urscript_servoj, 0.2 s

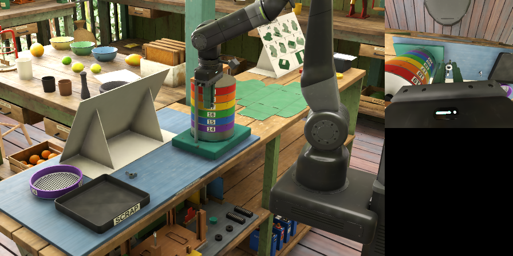R joints -13 17 101 0 62 8, 437 20 238, 0 0 -100, -8 100 0, 15. Torso joints 528. Camera -261 1218 796, 49 -77 -42, -84 -54 0
servoj([-0.2287, 0.2943, 1.7625, -0.0040, 1.0866, 0.1467])
rq_move(219)
set_torso([0.528])

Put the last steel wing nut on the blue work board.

servoj([-0.3304, 0.3611, 1.7956, -0.0009, 0.9887, 0.2211])
rq_move(255)
